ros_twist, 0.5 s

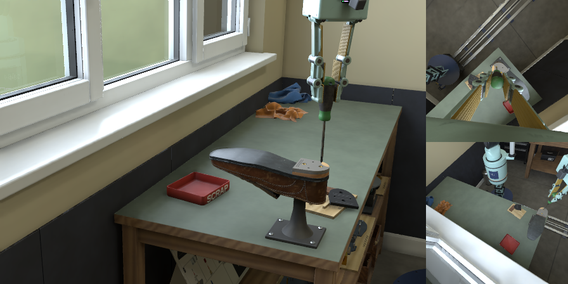R 593 602 1153, 1 -1 -100, 91 42 1, 31. Base. Camera 691 1876 1429, 12 -94 -31, -99 -13 2

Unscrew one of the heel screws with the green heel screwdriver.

twist: {linear: {x: 0.001, y: 0.000, z: -0.007}, angular: {x: -0.02, y: 0.01, z: 0.00}}
gripper: {position: 0.000}
cmd_vel: {linear: {x: 0.000, y: 0.000}, angular: {z: 0.000}}
